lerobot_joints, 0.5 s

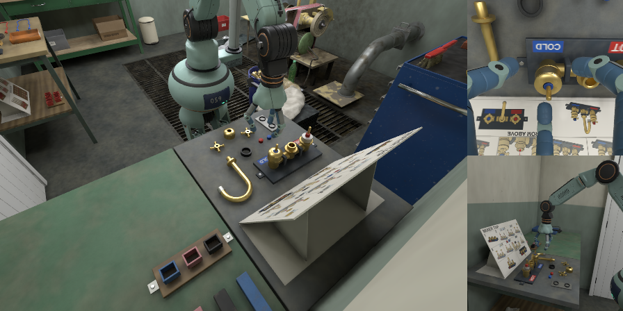R joints 9 30 94 1 50 -69, 527 -82 154, 1 0 -100, 50 87 0, 60, tips 0 -38 146, 33 19 146, -33 18 146. Torso joints 318. Base. Camera 919 -479 600, -57 39 -72, 57 82 0
{"j1.pos": 8.8, "j2.pos": 30.3, "j3.pos": 94.4, "j4.pos": 0.7, "j5.pos": 50.2, "j6.pos": -69.2, "grip.pos": 42, "thumb_x.pos": 0.0, "thumb_y.pos": -37.8, "thumb_z.pos": 146.3, "index_x.pos": 32.7, "index_y.pos": 19.2, "index_z.pos": 146.1, "middle_x.pos": -33.1, "middle_y.pos": 18.5, "middle_z.pos": 146.4, "t1.pos": 318.4, "forward.pos": 0.0, "left.pos": 0.0, "turn_left.pos": 0.0}

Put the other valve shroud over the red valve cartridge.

{"j1.pos": 13.4, "j2.pos": 17.6, "j3.pos": 121.6, "j4.pos": 1.2, "j5.pos": 36.4, "j6.pos": -75.3, "grip.pos": 42, "thumb_x.pos": 0.0, "thumb_y.pos": -37.8, "thumb_z.pos": 146.3, "index_x.pos": 32.9, "index_y.pos": 19.2, "index_z.pos": 146.0, "middle_x.pos": -34.0, "middle_y.pos": 18.8, "middle_z.pos": 146.4, "t1.pos": 318.3, "forward.pos": 0.0, "left.pos": 0.0, "turn_left.pos": 0.0}
